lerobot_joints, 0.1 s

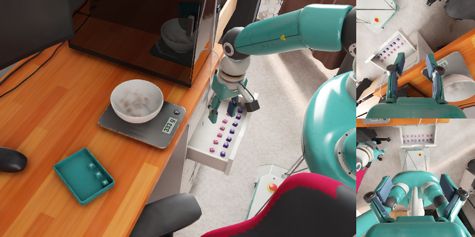R joints -40 34 44 -17 114 35, 438 -23 678, 0 0 -100, 0 -100 0, 96. L joints -7 24 113 -28 49 -14, 445 193 358, 0 1 -100, 65 76 1, 46. Torso joints 455. Camera 346 884 1116, 20 -62 -76, -92 -38 7
{"right_j1.pos": -39.6, "right_j2.pos": 34.3, "right_j3.pos": 44.2, "right_j4.pos": -16.8, "right_j5.pos": 113.7, "right_j6.pos": 34.5, "right_grip.pos": 100, "left_j1.pos": -6.7, "left_j2.pos": 24.1, "left_j3.pos": 113.4, "left_j4.pos": -27.7, "left_j5.pos": 48.6, "left_j6.pos": -14.5, "left_grip.pos": 48, "t1.pos": 455.0}

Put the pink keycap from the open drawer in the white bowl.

{"right_j1.pos": -39.6, "right_j2.pos": 34.3, "right_j3.pos": 44.2, "right_j4.pos": -16.7, "right_j5.pos": 113.7, "right_j6.pos": 34.5, "right_grip.pos": 100, "left_j1.pos": -8.4, "left_j2.pos": 31.0, "left_j3.pos": 114.2, "left_j4.pos": -30.7, "left_j5.pos": 41.9, "left_j6.pos": -13.6, "left_grip.pos": 43, "t1.pos": 455.0}
